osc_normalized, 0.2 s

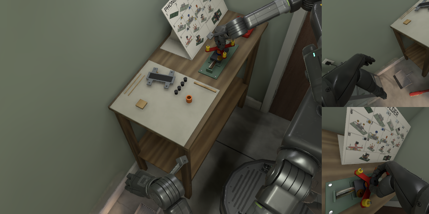R 532 -318 920, 2 -3 -100, 75 -66 4, 22, tips 16 28 124, 23 64 125, 6 66 125, -10 40 61, -21 40 55. L 396 429 987, 0 0 -100, -100 0 0, 96, tips 15 12 123, 21 -106 124, 4 -106 125, -13 -107 122, -28 -104 102. Base. Camera 114 592 1926, 38 -40 -84, -82 -57 -10

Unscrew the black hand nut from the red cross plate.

[-0.005, 0.000, 0.000, 0.005, -0.003, 0.628, 0.84, 0.000, 0.006, 0.002, 0.000, 0.000, 0.000, 0.000, 0.000, 0.000, 0.001, 0.003, -0.011, 0.000, 0.000, -0.006, -0.001, -0.003, 0.001, 0.000, 0.000, 0.000, -1.00, 0.000, 0.000, 0.000, 0.000, 0.000, 0.000, 0.000, 0.000, 0.000, 0.000, 0.000, 0.000, 0.000, 0.000, 0.000, 0.000, 0.000, 0.000]
